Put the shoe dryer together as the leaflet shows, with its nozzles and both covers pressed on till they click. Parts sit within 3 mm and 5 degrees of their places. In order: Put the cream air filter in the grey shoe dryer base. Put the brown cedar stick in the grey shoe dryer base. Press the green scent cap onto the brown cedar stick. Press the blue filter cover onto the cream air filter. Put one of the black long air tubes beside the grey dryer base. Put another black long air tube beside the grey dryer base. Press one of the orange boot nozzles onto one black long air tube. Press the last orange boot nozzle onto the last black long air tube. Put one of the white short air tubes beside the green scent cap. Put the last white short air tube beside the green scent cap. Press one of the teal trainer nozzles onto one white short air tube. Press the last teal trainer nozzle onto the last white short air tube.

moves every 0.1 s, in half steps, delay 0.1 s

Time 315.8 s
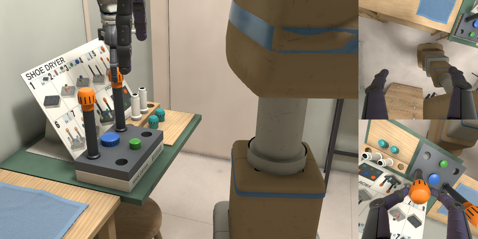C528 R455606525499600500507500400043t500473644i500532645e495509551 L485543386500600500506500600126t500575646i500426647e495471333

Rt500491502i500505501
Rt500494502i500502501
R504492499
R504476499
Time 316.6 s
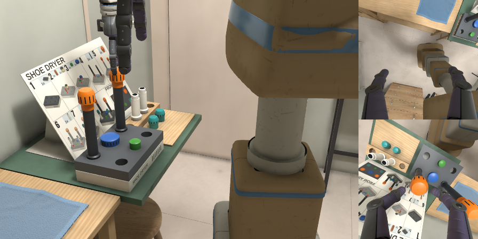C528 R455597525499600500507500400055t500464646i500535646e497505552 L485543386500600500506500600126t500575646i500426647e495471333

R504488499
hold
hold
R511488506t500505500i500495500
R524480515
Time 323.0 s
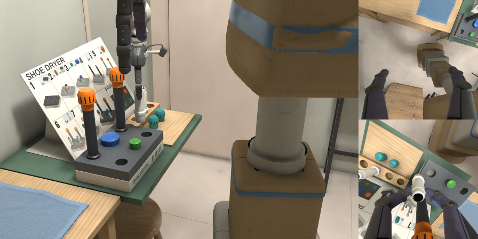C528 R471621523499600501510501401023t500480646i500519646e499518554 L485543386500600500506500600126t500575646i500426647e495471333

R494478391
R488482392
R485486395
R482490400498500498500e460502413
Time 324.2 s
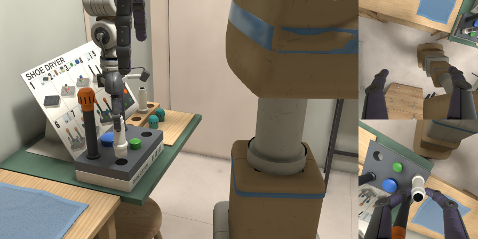C528 R462623478501600500510500401023t500480646i500519646e484525518 L485543385500600500506500600126t500575646i500426647e495470333

R500508502
R502502502500500502500
hold
hold
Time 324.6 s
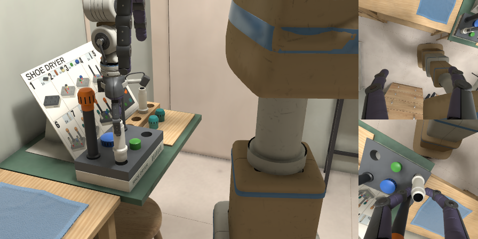C528 R462625478500600500510500401023t500480646i500519646e484526518 L485543385500600500506500600126t500575646i500426647e495471333

hold
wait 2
R503498505
hold
R503498503
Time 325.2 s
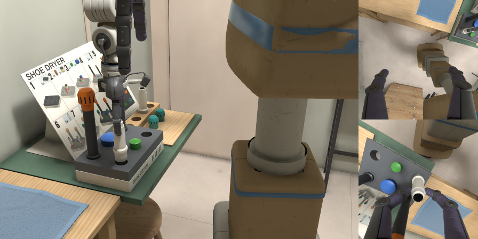C528 R462625478500600500510500401023t500480646i500519646e484526518 L485543385500600500506500600126t500575646i500426647e495471333

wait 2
R502504500
R502510500
R502514502
R502514502
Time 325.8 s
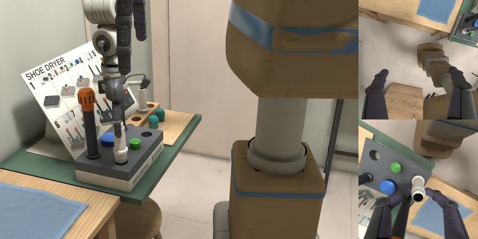C528 R462627478500600500510500401023t500480646i500519646e484527517 L485543385500600500506500600126t500575646i500426647e495471333

hold
hold
hold
R502508502
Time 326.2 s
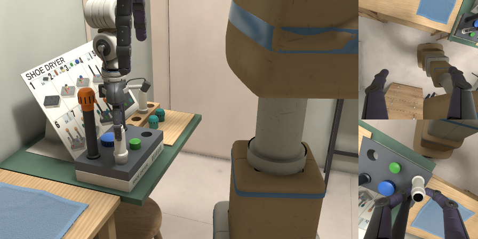C528 R462628478500600500510500401023t500480646i500519646e484528517 L485543385500600500506500600126t500575646i500426647e495471333

R502520502
R502524502
R502522502
R504514501
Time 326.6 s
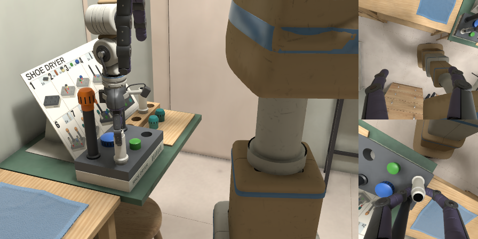C528 R462633478500600500510500401023t500480646i500519646e485531515 L485543385500600500506500600126t500575646i500426647e495471333

R502508502
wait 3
Rt500517494i500475490
Rt500506498i500491497
Rt500499500i500501500
Rt500497500i500503500
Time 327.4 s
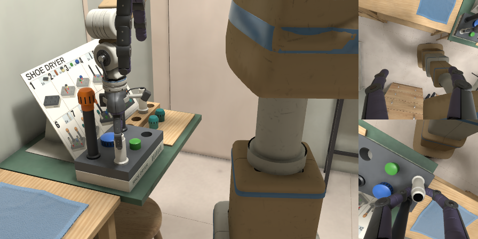C528 R462635478500600500510500401026t500479646i500521647e485532515 L485543385500600500506500600126t500575646i500426647e495471333

Rt500495500i500504500
Rt500492500i500508500
Rt500494500
Rt500497500i500504500
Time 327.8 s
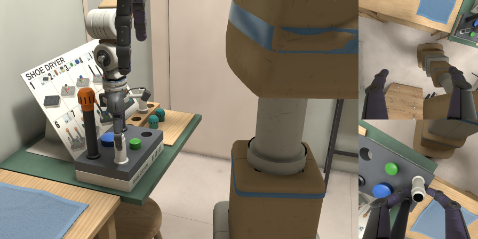C528 R462635478500600500510500401040t500471646i500528647e485532515 L485543385500600500506500600126t500575646i500426647e495471333

R504494501
R504474501
R502454502
R504446507
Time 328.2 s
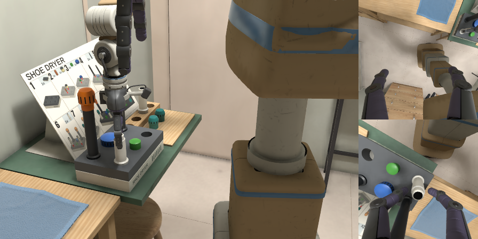C528 R462630478500600500510500401042t500470646i500529647e485530517 L485543385500600500506500600126t500575646i500426647e495471333

R510448516e495464526
R518454535e498462539
R524464554e506472554
R530472579
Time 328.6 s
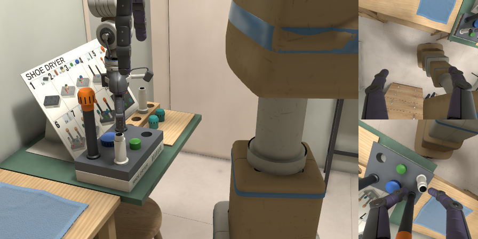C528 R465621485499600500510500401042t500470646i500529647e485522526 L485543385500600500506500600126t500575646i500426647e495471333

R534478597500502498500
R532486608
R529492610
R523496614
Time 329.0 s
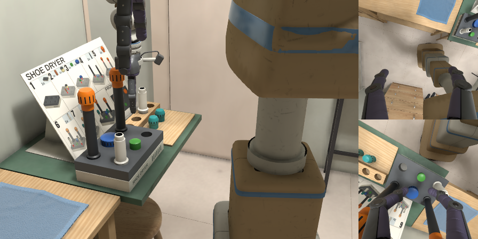C528 R471618506500600500509500400042t500470646i500529647e493519546 L485543386500600500506500600126t500575646i500426647e495471333

R519498615e551484573
R515502612500502500500
R510504610
R507504613
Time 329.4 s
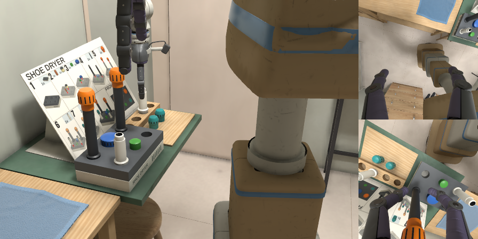C528 R474619530500600499508499400042t500470646i500529647e505517561 L485543386500600500506500600126t500575646i500426647e495471333

R503506616
R498510611
R494512610502502500500
R488512603e507500503
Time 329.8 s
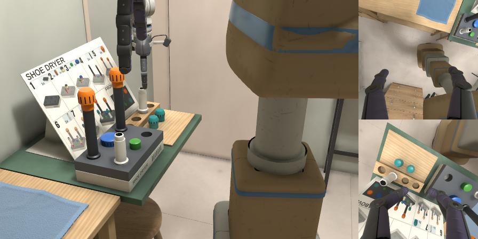C528 R473621554501600499508499400042t500470646i500529647e513517567 L486543386500600500506500600126t500575646i500426647e495471333

R486514595
R484514577
R488518564502500502500
R490520547
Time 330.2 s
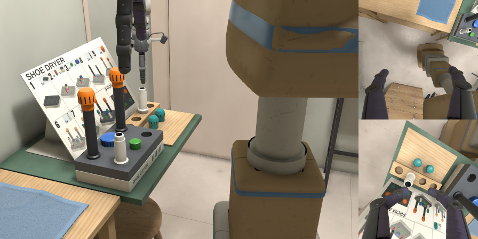C528 R470625572501600499508499400042t500470646i500529647e512519566 L485543386500600500506500600126t500575646i500426647e494471333

R493522532
R497522513
R500520502
R502514498
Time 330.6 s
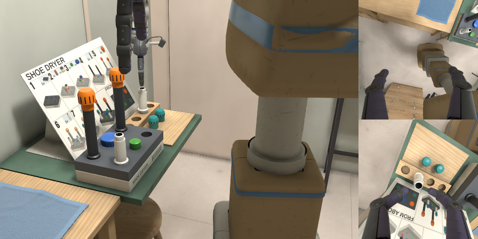C528 R469631576500600500508500400042t500470646i500529647e509524563 L485543386500600500506500600126t500575646i500426647e495471333

R503506497
R503502497
hold
hold
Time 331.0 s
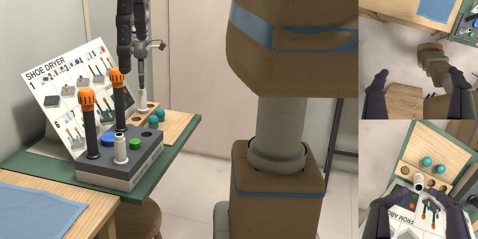C528 R469632576500600500508500400042t500470646i500529647e509525562 L485543386500600500506500600126t500575646i500426647e495471333

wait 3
R503494495
R503494493
hold
hold
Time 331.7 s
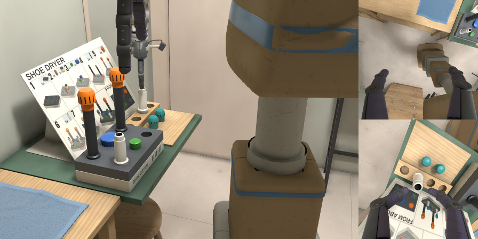C528 R469632576500600500508500400042t500470646i500529647e509525563 L485543386500600500506500600126t500575646i500426647e495471333

R504512499
R504528499
R502536498
R502536498
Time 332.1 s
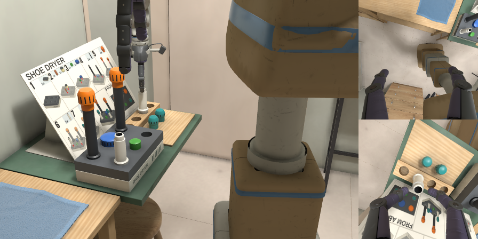C528 R469636576500600500507500400042t500470646i500529647e508527561 L485543386500600500506500600126t500575646i500426647e495471333

R503530497
R503518497
R503506497
hold
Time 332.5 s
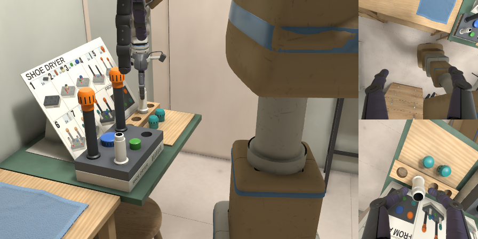C528 R469642576500600500508500400042t500470646i500529647e507534557 L485543386500600500506500600126t500575646i500426647e495471333

hold
R502496498
hold
hold
Rt500505500i500494500
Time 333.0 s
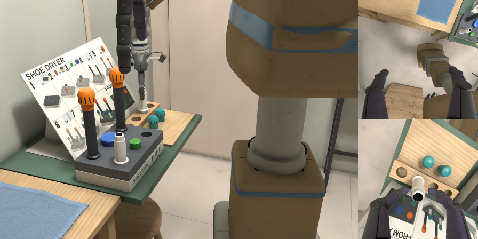C528 R469642576500600500508500400042t500470646i500529647e507534557 L485543386500600500506500600126t500575646i500426647e495471333

hold
Rt500505500i500494500
Rt500505500i500494500
Rt500505500i500494500
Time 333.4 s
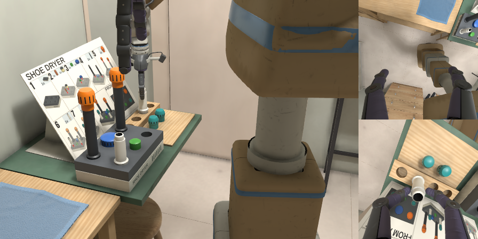C528 R469642576500600500508500400031t500476646i500523647e507534557 L485543386500600500506500600126t500575646i500426647e494471333

Rt500505500i500494500
Rt500504498i500492497
Rt500512496i500480492
Rt500520491i500470485
Rt500522491i500469485
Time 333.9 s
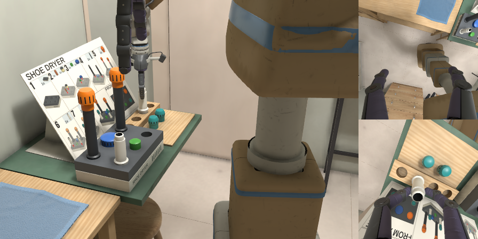C528 R469642576500600500508500400025t500478646i500519647e507534557 L485543386500600500506500600126t500575646i500426647e494471333

R503492497t500522491i500469485
R503476497
R503456495
R504448489
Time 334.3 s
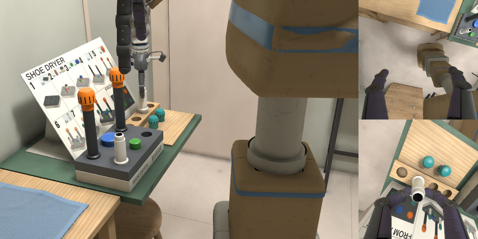C528 R469640576500600500508500400024t500479645i500519646e508530560 L485543386500600500506500600126t500575646i500426647e495471333

R505452476
R507456456
R510458436
R512460417e504468509
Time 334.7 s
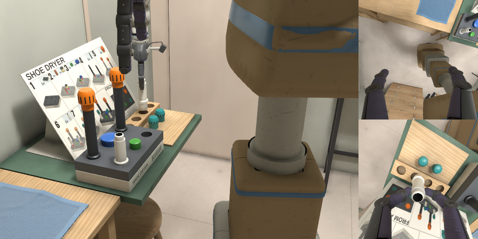C528 R469631569500600500507500400024t500479645i500519646e511522565 L485543386500600500506500600126t500575646i500426647e494471333

R515462402
R516466398
R515468394
R516472396
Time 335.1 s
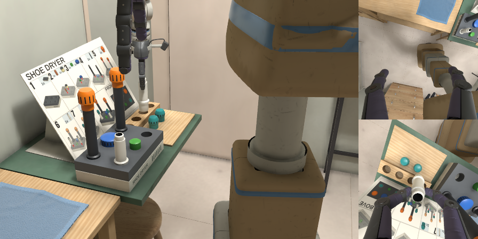C528 R472624550500600501507501400024t500479645i500519646e511518565 L485543386500600500506500600126t500575646i500426647e494470333

R514476397
R514482407e465496471
R513488413498502498500
R512494426
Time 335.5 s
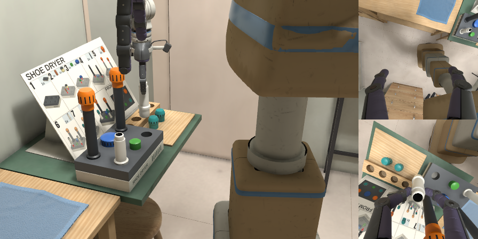C528 R475620529500600500507500400024t500479645i500519646e504518560 L485543386500600500506500600126t500575646i500426647e495471333

R509500441
R508506455
R506512470
R504516483
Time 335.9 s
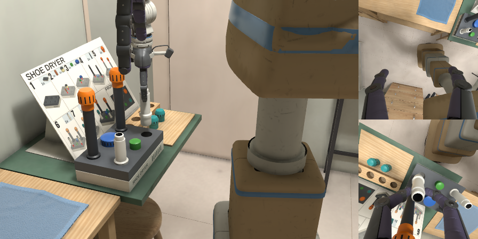C528 R476621518500600500506500400024t500479645i500519646e500520555 L485543386500600500506500600126t500575646i500426647e495471333

R502518491
R502512498
R504508499
hold
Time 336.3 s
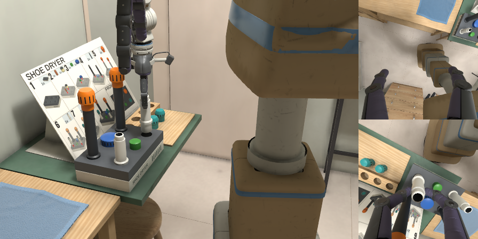C528 R476624516500600500507500400024t500479645i500519646e499523554 L485543386500600500506500600126t500575646i500426647e495471333

R502498500
hold
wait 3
R502498502
hold
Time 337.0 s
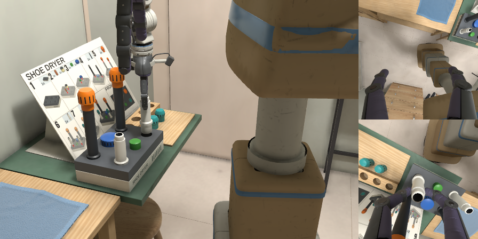C528 R476625517500600500507500400024t500479645i500519646e499523554 L485543386500600500506500600126t500575646i500426647e495471333

hold
hold
R502504498502500502500
R502510498
R502514498502500500500
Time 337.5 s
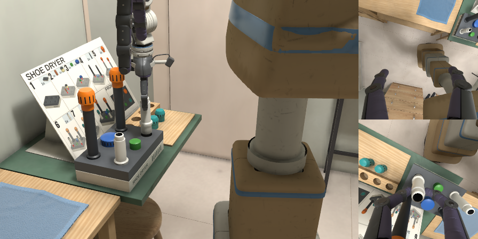C528 R476626517500600501507501400024t500479645i500519646e499524553 L485543386500600500506500600126t500575646i500426647e495471333

R502514500
R502508500
hold
hold
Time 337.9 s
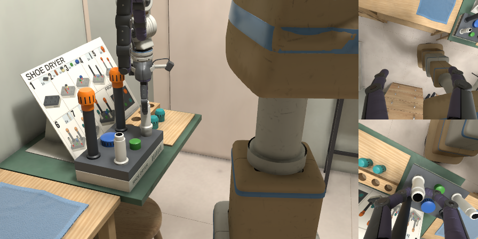C528 R476629517500600501507501400024t500479645i500519646e499525552 L485543386500600500506500600126t500575646i500426647e495471333

hold
R502508500
R502520500
R504524499
R504522499
R502514500
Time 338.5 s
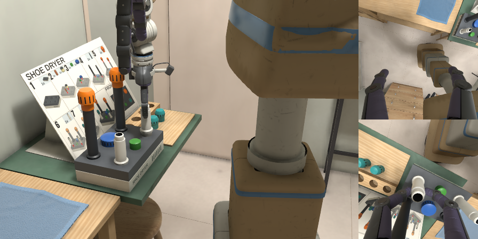C528 R476633516500600501507501400024t500479645i500519646e499528551 L485543386500600500506500600126t500575646i500426647e495471333

R502506500
R502502498
hold
hold
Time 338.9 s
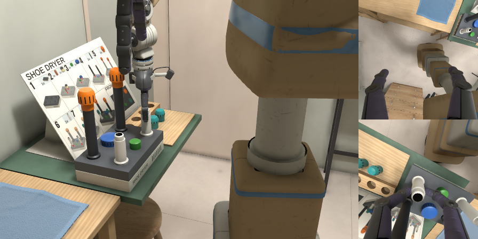C528 R476635516500600501507501400023t500479645i500519646e499529550 L485543386500600500506500600126t500575646i500426647e495471333

R502498500
Rt500517493i500476490
Rt500506498i500492497
Rt500499500i500501500
Rt500497500i500503500
Rt500495500i500504500
Rt500489500i500511500
Rt500491500
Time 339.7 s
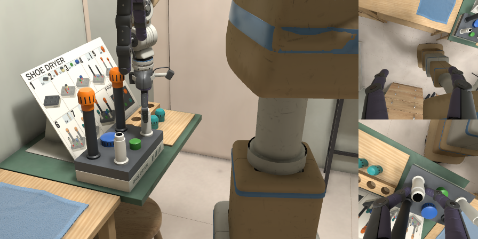C528 R476635516500600501507501400032t500475646i500523646e499529550 L485543386500600500506500600126t500575646i500426647e495471333

Rt500495500i500507500
Ri500502500
hold
R502494500
R502476500
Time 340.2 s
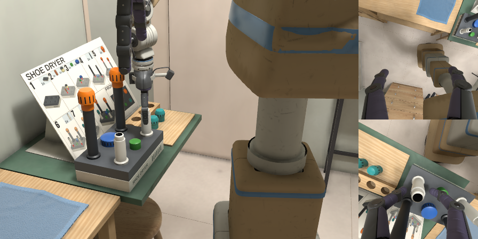C528 R476635516500600501507501400048t500467646i500531647e499529550 L485543386500600500506500600126t500575646i500426647e495471333

R502456500e495470505
R502446502
R504448507500498500500
R504460518
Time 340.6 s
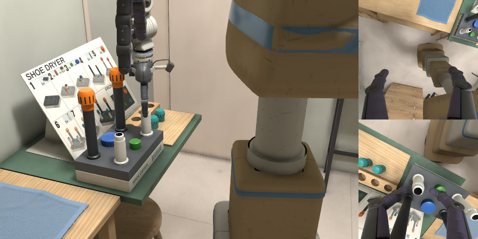C528 R476626517500600501507501400048t500467646i500531647e499523553 L485543386500600500506500600126t500575646i500426647e494471333

R502472528500498500500
R506488544500496500500
R507502558500494500500
R508522574500494500500
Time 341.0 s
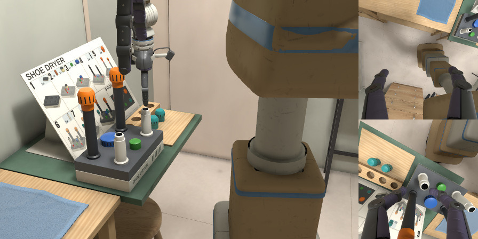C528 R477622524500600501509501400048t500467646i500531647e504520559 L485543386500600500506500600126t500575646i500426647e495471333

R506536585500492500500
R507546589500490500500
R508550584500490500500
R509550576500492502500
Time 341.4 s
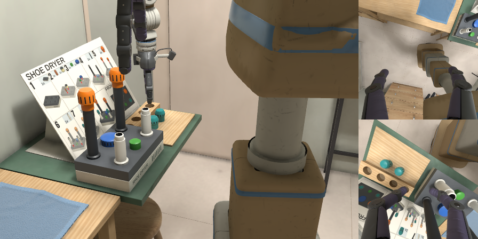C528 R478631541501600500515500401048t500467646i500531647e511523564 L485543386500600500506500600126t500575646i500426647e495471333

R506548564500494502500e506520499
R505546550500494502500
R504542536
R505536521
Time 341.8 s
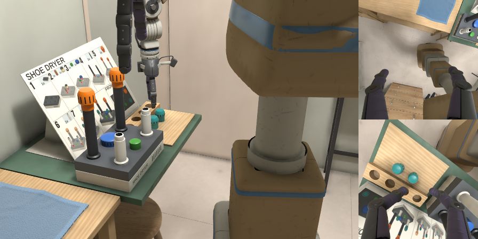C528 R479641554500600500520500402048t500467646i500531647e512528564 L485543386500600500506500600126t500575646i500426647e494470333

R503530512500498502500
R503522503
R502516500
R502512498
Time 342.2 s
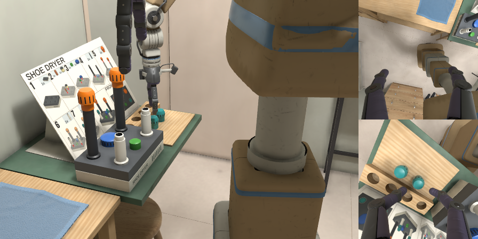C528 R479648557500600500521500402048t500467646i500531647e511532562 L485543386500600500506500600126t500575646i500426647e494470333

R502506498
hold
hold
hold
